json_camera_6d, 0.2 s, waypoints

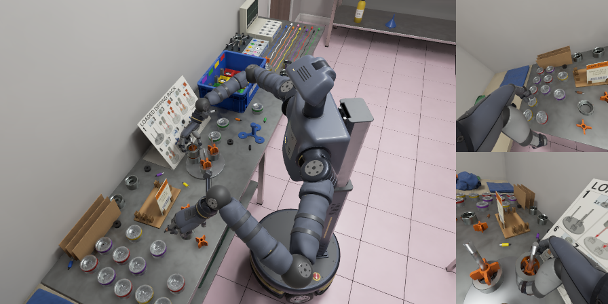R -176 -14 1655, 21 91 35, -93 29 -22, 56, tips 16 9 125, 24 80 125, 6 81 125, -10 43 56, -22 41 51. L -130 252 1123, 2 60 80, 99 -15 9, 80, tips 15 1 125, 24 -94 125, 6 -94 126, -10 -40 66, -21 -39 59. Base. Camera 1305, -4 -67 -74
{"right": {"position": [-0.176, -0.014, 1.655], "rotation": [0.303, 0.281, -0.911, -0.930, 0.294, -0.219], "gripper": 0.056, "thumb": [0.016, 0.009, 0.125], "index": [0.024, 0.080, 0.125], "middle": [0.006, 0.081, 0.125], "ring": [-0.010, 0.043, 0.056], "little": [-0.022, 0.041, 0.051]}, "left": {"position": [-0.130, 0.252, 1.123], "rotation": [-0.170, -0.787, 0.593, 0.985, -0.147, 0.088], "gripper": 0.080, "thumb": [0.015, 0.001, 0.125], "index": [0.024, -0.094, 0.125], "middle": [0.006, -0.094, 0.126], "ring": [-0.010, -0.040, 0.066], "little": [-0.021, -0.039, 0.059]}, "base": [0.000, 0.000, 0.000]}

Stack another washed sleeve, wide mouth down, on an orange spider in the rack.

{"right": {"position": [-0.175, -0.012, 1.657], "rotation": [0.302, 0.282, -0.911, -0.930, 0.295, -0.217], "gripper": 0.041, "thumb": [0.017, 0.042, 0.119], "index": [0.021, 0.064, 0.122], "middle": [0.006, 0.064, 0.121], "ring": [-0.010, 0.043, 0.056], "little": [-0.021, 0.041, 0.052]}, "left": {"position": [-0.131, 0.252, 1.124], "rotation": [-0.171, -0.787, 0.593, 0.985, -0.148, 0.088], "gripper": 0.080, "thumb": [0.015, 0.001, 0.125], "index": [0.023, -0.094, 0.125], "middle": [0.006, -0.094, 0.126], "ring": [-0.010, -0.040, 0.066], "little": [-0.022, -0.039, 0.059]}, "base": [0.000, 0.000, 0.000]}
